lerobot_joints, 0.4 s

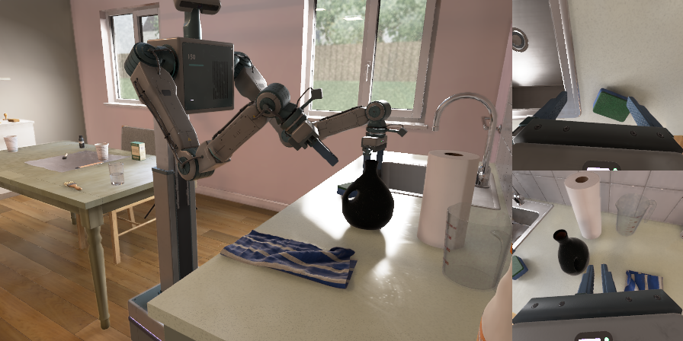R joints 39 3 90 25 -87 -24, 770 -183 212, 62 37 -69, 52 -86 0, 13. L joints 46 0 66 0 -112 0, 724 239 93, 0 0 -100, 0 -100 0, 110. Torso joints 865. Camera 1148 -955 409, -61 75 -26, 78 63 1
{"right_j1.pos": 38.9, "right_j2.pos": 2.6, "right_j3.pos": 89.9, "right_j4.pos": 24.7, "right_j5.pos": -86.6, "right_j6.pos": -23.8, "right_grip.pos": 12, "left_j1.pos": 46.2, "left_j2.pos": 0.0, "left_j3.pos": 66.3, "left_j4.pos": -0.1, "left_j5.pos": -112.4, "left_j6.pos": 0.0, "left_grip.pos": 100, "t1.pos": 864.7}

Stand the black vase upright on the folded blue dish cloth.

{"right_j1.pos": 36.2, "right_j2.pos": -4.0, "right_j3.pos": 89.9, "right_j4.pos": 29.4, "right_j5.pos": -76.9, "right_j6.pos": -31.3, "right_grip.pos": 68, "left_j1.pos": 46.2, "left_j2.pos": 0.0, "left_j3.pos": 66.3, "left_j4.pos": -0.1, "left_j5.pos": -112.4, "left_j6.pos": 0.0, "left_grip.pos": 100, "t1.pos": 864.7}
